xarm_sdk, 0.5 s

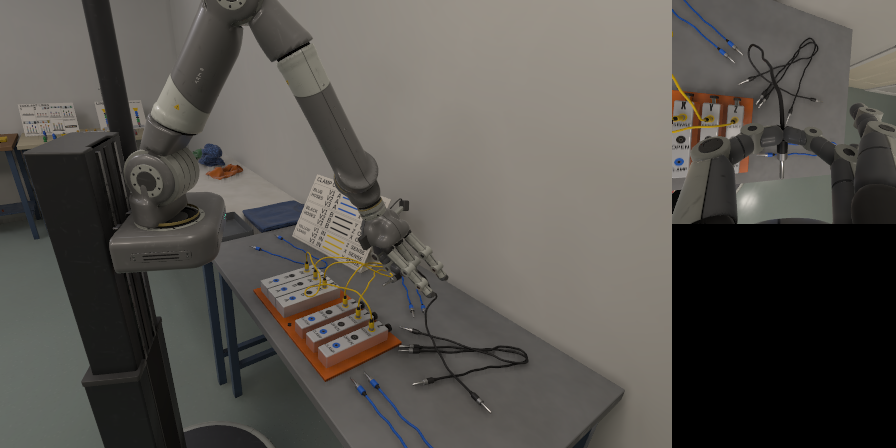R 592 -95 1139, 45 -6 -89, 41 -87 27, 0, tips 0 -13 159, 30 95 176, 0 8 161, -30 106 172. Base. Camera 286 -844 1619, 17 90 -41, 98 -17 3
arm.set_servo_cartesian([591.9, -95.2, 1139.5, 163.3, -21.8, 31.8])
arm.set_gripper_position(0)
arm.move_thumb(0.0, -13.3, 158.5)
arm.move_index(30.3, 94.8, 176.5)
arm.move_middle(0.0, 8.4, 161.5)
arm.move_ring(-30.3, 105.6, 171.8)
base.move(0.0, 0.0, 0.0)

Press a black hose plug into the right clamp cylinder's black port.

arm.set_servo_cartesian([572.4, -80.8, 1101.0, 166.6, -40.8, 34.9])
arm.set_gripper_position(1)
arm.move_thumb(0.0, 2.7, 147.2)
arm.move_middle(0.0, -18.4, 141.8)
base.move(-0.2, 0.0, 0.0)
